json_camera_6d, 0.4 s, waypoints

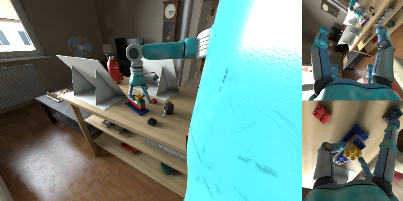R -65 -20 536, 0 86 52, -74 35 -57, 45, tips 0 -29 123, 90 0 114, 0 29 122, -91 0 113. L -454 34 -193, 37 -23 90, 87 44 -24, 126, tips 0 73 123, 73 0 123, 0 -73 123, -73 0 123. Base. Head -60 30. Camera 339, 0 -86 -50
{"right": {"position": [-0.065, -0.020, 0.536], "rotation": [0.669, 0.383, -0.637, -0.743, 0.348, -0.571], "gripper": 0.045, "thumb": [0.000, -0.029, 0.123], "index": [0.090, 0.000, 0.114], "middle": [0.000, 0.029, 0.122], "ring": [-0.091, 0.000, 0.113]}, "left": {"position": [-0.454, 0.034, -0.193], "rotation": [0.339, -0.869, -0.359, 0.866, 0.438, -0.243], "gripper": 0.126, "thumb": [0.000, 0.073, 0.123], "index": [0.073, 0.000, 0.123], "middle": [0.000, -0.073, 0.123], "ring": [-0.073, 0.000, 0.123]}, "base": [0.000, 0.000, 0.000], "head": [-1.041, 0.528]}

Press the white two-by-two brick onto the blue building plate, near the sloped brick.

{"right": {"position": [-0.037, -0.062, 0.508], "rotation": [0.611, 0.407, -0.679, -0.791, 0.320, -0.521], "gripper": 0.047, "thumb": [0.000, -0.030, 0.123], "index": [0.095, 0.000, 0.109], "middle": [0.000, 0.031, 0.123], "ring": [-0.095, 0.000, 0.110]}, "left": {"position": [-0.454, 0.035, -0.193], "rotation": [0.340, -0.869, -0.359, 0.865, 0.439, -0.242], "gripper": 0.126, "thumb": [0.000, 0.073, 0.123], "index": [0.073, 0.000, 0.123], "middle": [0.000, -0.073, 0.123], "ring": [-0.073, 0.000, 0.123]}, "base": [0.000, 0.000, 0.000], "head": [-1.040, 0.528]}
